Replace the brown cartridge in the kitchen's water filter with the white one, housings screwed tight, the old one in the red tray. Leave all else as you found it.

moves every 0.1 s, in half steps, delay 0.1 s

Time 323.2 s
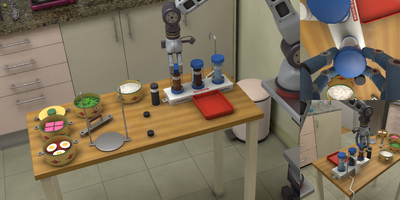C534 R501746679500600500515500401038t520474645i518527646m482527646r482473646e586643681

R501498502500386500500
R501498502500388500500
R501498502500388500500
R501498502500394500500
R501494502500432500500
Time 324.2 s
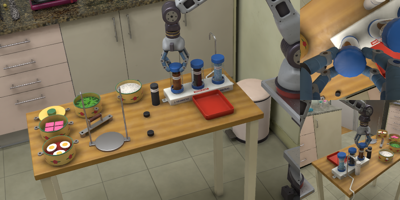C534 R501745680500600500598500481037t520474645i518527646m482526646r482473646e586643681

R500484500
R500468500t497535483i501451471m501451470r501549471
R500444500500504500500i501451471m501451470r501549471
R500426500500508500500i501451471m501451470r501549471
R500412500500512500500t498535484i501451471m501451470r501549472
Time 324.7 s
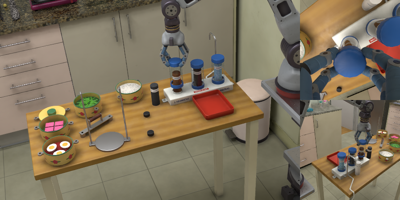C534 R501737680500600500598500479037t520474645i518527646m482526646r482473646e589642681

R500410500500512500500i501451471m501451470r501549472
R497424508500512500500i502451471m501451470r502549472
R494442520500512500500i502451471m502451470r502549471
R485466544500514500500i502451471m502451470r502549471
R477482570500514500500i502451471m502451470r502549472
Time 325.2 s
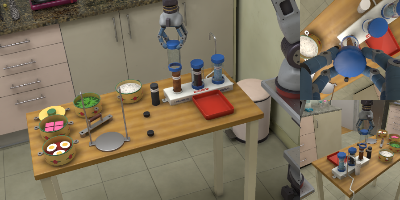C534 R500718683500600500595500468037t520474645i518527646m482526646r482473646e593640682

R471502589500512500500i502451471m502451470r502549472
R471518590500512500500i502451471m502451470r502549472
R476540573500514500500i502451471m502451470r502549472
R482558552500514500500i502451471m502451470r502549472
R491578528500512500500i502451471m502451470r502549472
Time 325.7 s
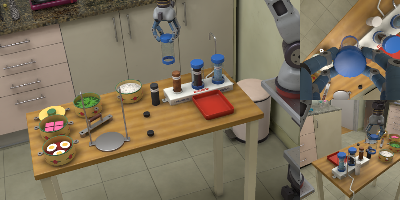C534 R493722703500600500590500456037t520474645i518527646m482526646r482473646e586643689

R497594512500512500500i502451471m502451470r502549472
R501598502503514501500i502451471m502451470r502549472
R500598500503512501500i502451471m502451470r502549472
R502584499500510500500i502451471m502451470r502549472
R502568499500508500500i502451471m502451470r502549472
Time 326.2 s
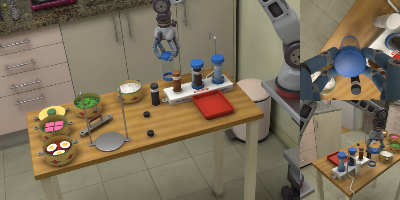C534 R493747706500600500585500447037t520474645i518527646m482526646r482473646e579647691

R502542499i502451471m502451470r502549472
R500524500i502451471m502451470r502549472
R500508500i502451471m502451470r502549472
R500502500i502451471m502451470r503549472
Ri503451471m503451470r503549472
Ri503451471m503451470r503549472
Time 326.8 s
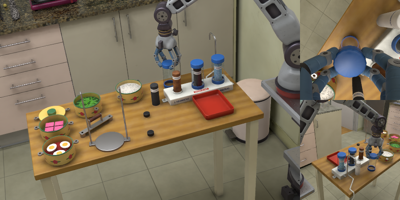C534 R493756706500600500583500444037t520474645i518527646m482526646r482473646e575649691

R500500500i503451471m503451470r503549472
Ri503451471m503451470r503549472
Ri503451471m503451470r503549472
Ri503451471m503451470r503549472
Ri503451471m503451470r503549472
Ri503451471m503451470r503549472
Ri503451471m503451470r503549472
Ri503451471m503451470r503549472
Rt498534485i502452473m502453472r502547474
Rt499517495i502474491m502474491r502525491
Rt500499500i500499500m500499500r500501500
Ri500501500m500501500r500500501
Rr500501500
Rt499500500r500500499
Rt500499500i500501500m500501500
Rt499495500i500504500m500505500r500494500
Rt499491500i500507500m500509500r500492500
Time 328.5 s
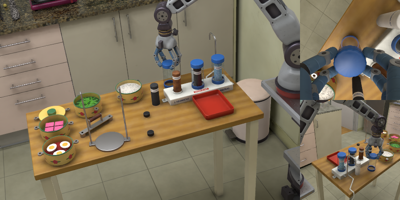C534 R493756706500600500583500444042t520471646i518530646m482529647r482471646e575649691

R500488500t498490501i500508501m500509500r500491501
R500468500t499496501i500504500m500505500r500496500
R501444493i500501500m500501500
R506432480t500502500m500499500r500501500
R514438454
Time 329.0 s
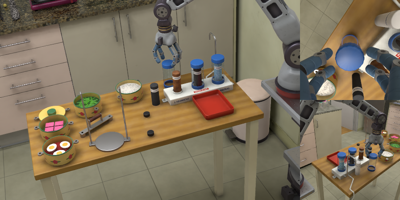C534 R493749705500600500583500444058t519463647i518537646m482537647r482463646e578648691

R523456425
R530482409
R531502406
R525518422
R515528451
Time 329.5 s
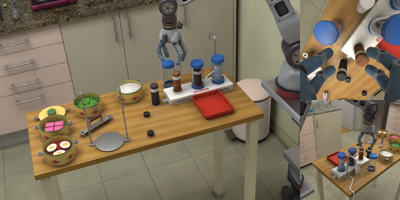C534 R499740686500600501583501444057t519463646i518537646m482537647r482463647e587643683

R508524479
R503512492
hold
hold
R500502500
R498512501t500504500i500496500m500496500r500504500
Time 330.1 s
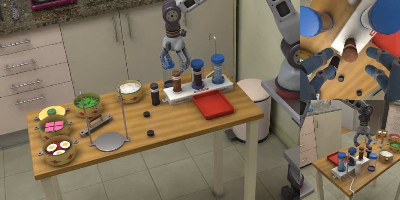C534 R501745679500600500583500444057t519464646i518537646m482537647r482464647e587643681

R500524500t500507500i500493500m500493500r500507500
R501530502t500510500i500490500m500490500r500510500
R500530500t500511500i500489500m500488500r500512500
R500532500t500511500i500488500m500488500r500512500
R500532500t500511500i500488500m500488500r500512500
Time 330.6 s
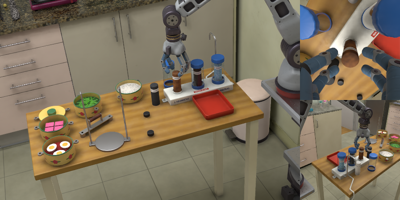C534 R501750680500600500583500444038t519473647i518528646m482528647r482473647e585644681

R500530500t500511500i500488500m500488500r500512500
R500526500t500504499i500495498m500494498r500506498
R500516500t500514494i500479491m500478491r500521491
Rt500525485i500464477m500463477r500536477
Rt500533479i500456468m500455467r500545467
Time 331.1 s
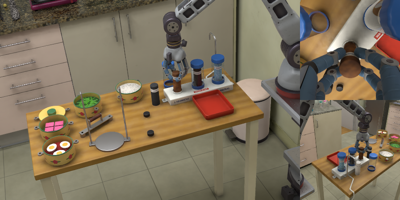C534 R501757679500600500583500444012t519486646i518514645m482514646r482486645e582645681

Rt499530480i500458469m500457468
Rt498527482i500458469
hold
hold
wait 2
R499488503
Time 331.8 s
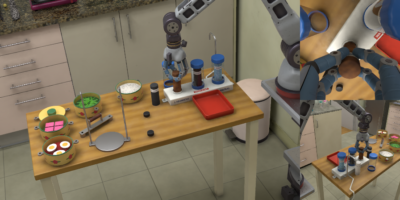C534 R501757679500600500583500444004t521492643i518512644m482512645r482487645e581645681

R499476503
R501462502
R502458499
R510454493
R523456483
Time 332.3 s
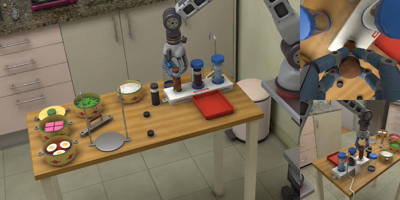C534 R501751679500600500583500444004t521492643i518512644m482511645r482487645e584644681

R549468464
R570482447
R582494440
R586502438
R588508437
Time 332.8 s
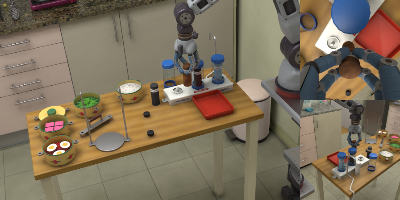C534 R515744669500600501583501444003t521493642i518512644m482510644r482487645e598638678

R584514439
R574528446
R561542456
R538548473
R518542487
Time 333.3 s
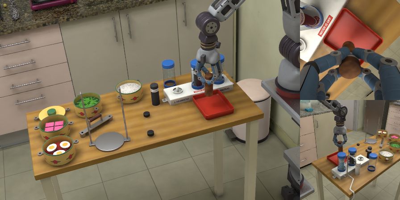C534 R535750654499600501583501444003t521493642i518512644m482510644r482487645e611635676

R507524497
R502506499
hold
hold
R500514500
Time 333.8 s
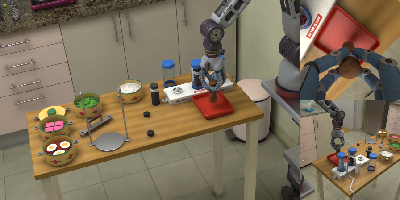C534 R538756652500600500583500444003t521493642i518512644m482510644r482487645e609635675

R500526500
R500536500
R500536500
R500530500
R500518500
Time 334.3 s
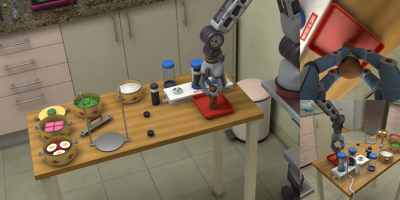C534 R537764652500600500583500444003t521493642i518512644m482510644r482487645e604637673

hold
R500504500
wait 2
R500502500t498521487i500462474m500464474r500539473
Rt498504497i500482490m500484490r500519489
Rt499483503i500509501m500511501r500492500
R500500500t499476504i500520502m500522502r500481502
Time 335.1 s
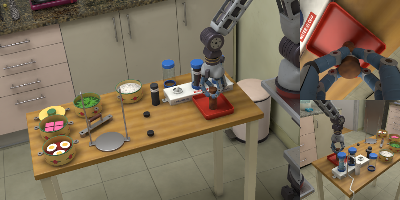C534 R537765652500600500583500444004t521491643i518512644m482510644r482487645e603637673

Rt499475504i500524503m500525503r500479502
Rt497485502i500519502r500483502
Rt498496501i500507501m500507501r500494501
Ri500500501m500501500
R500496500t500502500i500498500m500498500r500502500
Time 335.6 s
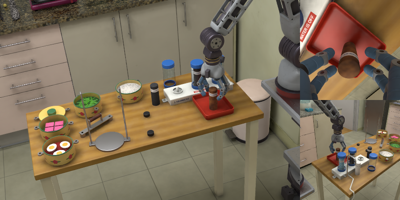C534 R537765652500600500583500444052t519466647i518534647m482534647r482466647e603637673

R500490500
R500486500
R500482500
R500478500
R500472500
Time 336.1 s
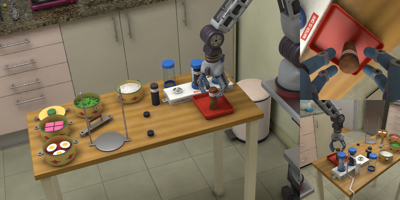C534 R537761652500600500583500444048t519468647i518532647m482532647r482468647e605637673

R500468500
R500464500500504500500
R500464500500518500500
R500462500500532500500
R498460501500538500500
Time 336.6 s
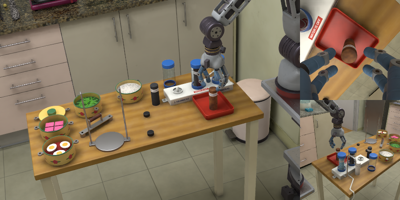C534 R538752652500600500578500437048t519468647i518532647m482532647r482468647e611635675

R498460501500540500500
R500460500499540498500
R500460500499540498500
R498460501500538500500
R498460501500538500500
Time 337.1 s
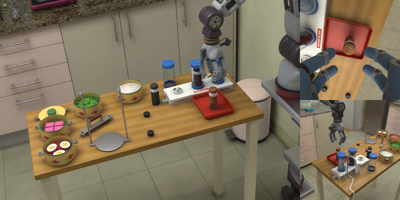C534 R537742652500600500550500414048t519468647i518532647m482532647r482468647e616634677

R501460502500540500500
R499462503500540500500
R498460501500538500500
R498460501502538499500
R498460501502538499500
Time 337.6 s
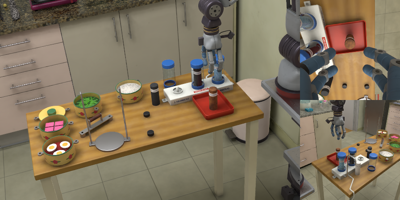C534 R537731653500600500517500401048t519468647i518532647m482532647r482468647e621633679

R497460503500540500500
R497460503500540500500
R497460503500538500500
R497462503500538500500
R495460504500540500500
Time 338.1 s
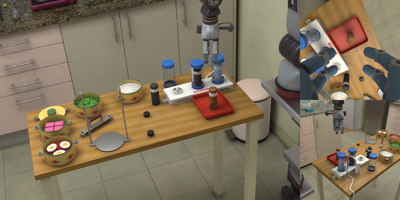C534 R537720654500600500480500402048t519468647i518532647m482532647r482468647e624633680

R495462504500540500500
R494462505500538500500
R494464507499538498500
R493468508499538498500
R492472510500538500500
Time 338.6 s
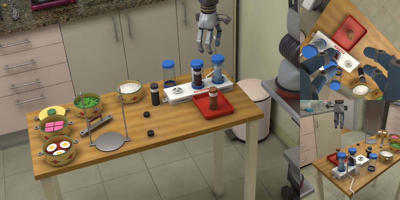C534 R535710655500600500447500415048t519468647i518532647m482532647r482468647e625633680

R492478510500540500500
R490484511500540500500
R490490511500538500500
R488494517500538500500
R487498519500540500500
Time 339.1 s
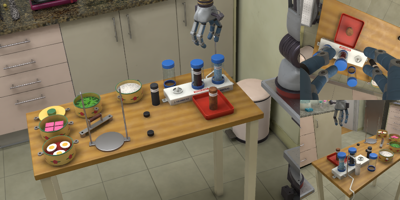C534 R533705658500600499420500440048t519468647i518532647m482532647r482468647e624633680

R487502524502540499500
R487502528502538499500
R485500534500538500500
R487498533501536502500
R492500521501524502500
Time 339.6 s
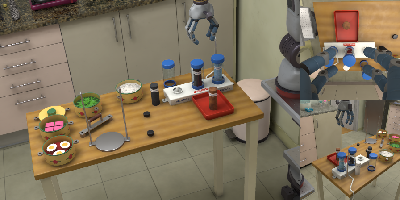C534 R529705666500600500404500472048t519468647i518532647m482532647r482468647e622633680

hold
R501500502
hold
hold
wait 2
R501500497
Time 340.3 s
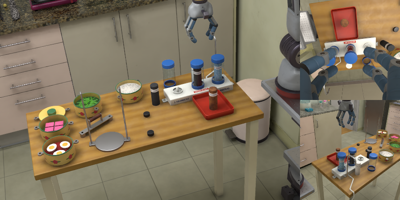C534 R529705668500600500402500479048t519468647i518532647m482532647r482468647e622633681

hold
hold
hold
R495500518500516500500
R491500533500532500500
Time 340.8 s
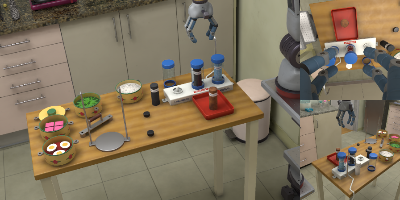C534 R529705667500600500402500480048t519468647i518532647m482532647r482468647e622633681

R490500540500540500500
R492500539500540500500
R494500540500538500500
R494500540500538500500
R494500540500540500500
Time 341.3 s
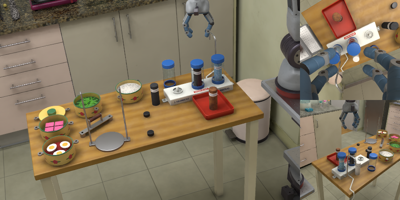C534 R527705678500600500401500515048t519468647i518532647m482532647r482468647e621633682

R494502538502540499500
R494500540502538499500
R494500540500538500500
R495500537500540500500
R495504536500540500500
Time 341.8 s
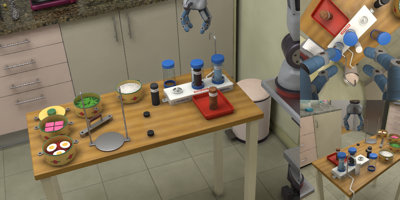C534 R525705689500600500413500549048t519468647i518532647m482532647r482468647e619633683

R495508533500538500500
R496512530500538500500
R496518530502540499500
R497524528502540499500
R498528525500538500500
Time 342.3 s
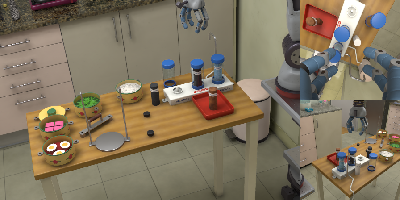C534 R524709697500600500437500577048t519468647i518532647m482532647r482468647e617634684

R497532521500538500500
R498534519500538500500
R497536517500540500500
R500538515500540500500
R497538512502538499500
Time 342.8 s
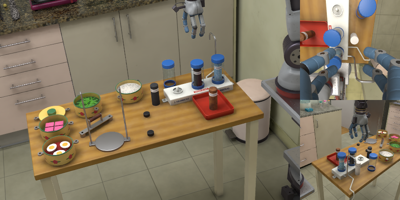C534 R523717703500600499468501595048t519468647i518532647m482532647r482468647e614634685

R499538512503538501500
R500540509501540502500
R501538506500540500500
R498538505500538500500
R498540505500538500500
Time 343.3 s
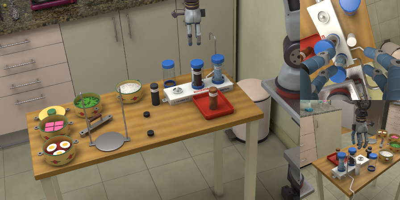C534 R523728705500600500504500600048t519468647i518532647m482532647r482468647e611635686

R501540506500538500500
R500540504500540500500
R500540504500540500500
R499540503500538500500
R501540502500538500500
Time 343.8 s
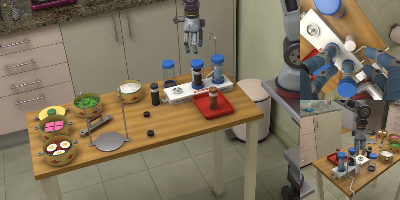C534 R523739706500600500539500592048t519468647i518532647m482532647r482468647e607636688

R501536502500540500500
R501536502500540500500
R498532501500538500500
R500526500502538499500
R500522500502538499500
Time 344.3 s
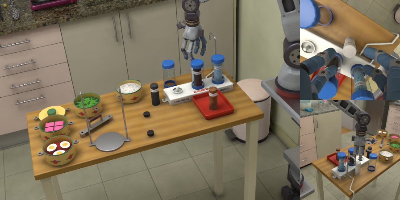C534 R523748707500600500569500572048t519468647i518532647m482532647r482468647e603637689

R500518500500538500500
R500514500500540500500
R500510500500538500500
R500506500501522502500
R500502500501508502500
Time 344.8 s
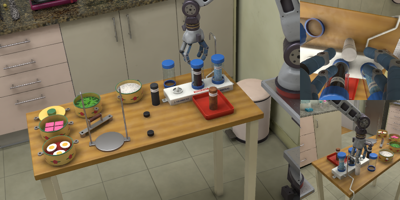C534 R523752707500600500590500544048t519468647i518532647m482532647r482468647e600638689

hold
hold
R500516500t500502500i500498500m500498500r500502500
R501536497t500506500i500495500m500494500r500506500
R501548497t500509500i500491500m500491500r500509500
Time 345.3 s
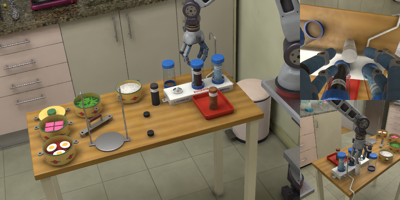C534 R523754707500600500590500543047t519469647i518532647m482531647r482469647e600638689

R499548498t500511500i500489500m500489500r500511500
R500544500t500511500i500488500m500488500r500511500
R500536500t500511500i500488500m500488500r500512500
R500520500t500506498i500493498m500492498r500508498
Rt500517492i500477489m500476489r500524489
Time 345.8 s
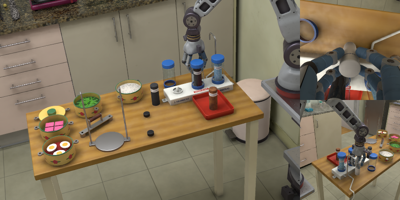C534 R523766706500600500590500543016t519484647i518516647m482516647r482484647e593640691

Rt500525486i500466480m500465479r500535479
Rt500526486i500465479m500463478r500536478
R500500500t499527484i500462475m500461474r500539474
Rt498525485i500463476m500463475r500538475
Rt498523487i500464478m500465477r500537477
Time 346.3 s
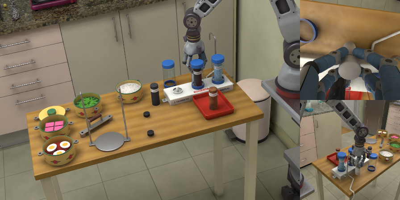C534 R523766706500600500590500543006t520491644i518512644m482511645r482487645e593641691

Rt498522487i500466479m500466478r500535478
hold
Rt498521489i500467481m500467480r500534480
R500496500t498520489i500468481m500468480r500533480
R500480500m500468481r500533481
R500458500500496500500i500469482m500469481r500532481
R497432499500486500500
R495414498499474498500t498519490i500470483m500470482r500531482
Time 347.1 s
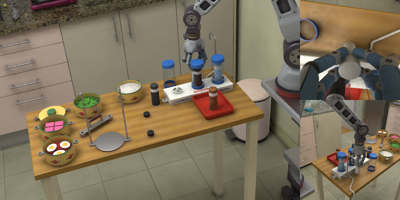C534 R523762706500600500590500544006t520491644i518512644m482511645r482487645e595639690

R485420496499468498500
R471440489500468500500
R453468475500468500500
R440488457500466500500t498518490m500471483r500531483
R438500434500466500500r500530483
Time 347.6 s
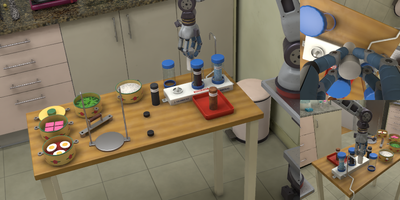C534 R517744704500600500575500567006t520490644i518512645m482511645r482487645e600638688

R446502417500468500500i500471484
R452508412498468501500
R458514418498468501500
R473524442500468500500
R486528469500470500500
